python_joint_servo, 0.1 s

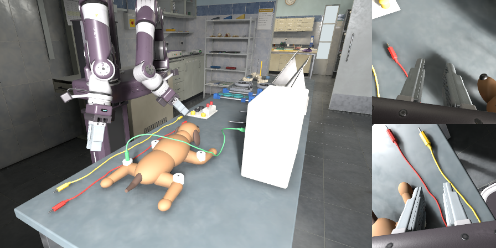R joints 42 -7 62 108 -90 14 -19, 252 -437 949, 5 -37 -93, -90 39 -20, 30. L joints -62 26 46 78 134 -60 149, 341 -48 962, 43 52 -74, 78 -62 2, 30. Torso joints 760. Base. Camera 773 -854 1257, -43 83 -36, 89 46 0
right.servo_j([0.738, -0.125, 1.074, 1.889, -1.565, 0.247, -0.336])
right.gripper.move(0.030)
left.servo_j([-1.088, 0.447, 0.804, 1.362, 2.334, -1.041, 2.605])
left.gripper.move(0.030)
torso.move(0.760)
base.move(0.000, 0.000, 0.000)

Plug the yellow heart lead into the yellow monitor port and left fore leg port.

right.servo_j([0.666, -0.191, 1.222, 1.821, -1.658, 0.387, -0.282])
left.servo_j([-1.124, 0.470, 0.827, 1.389, 2.452, -1.109, 2.686])
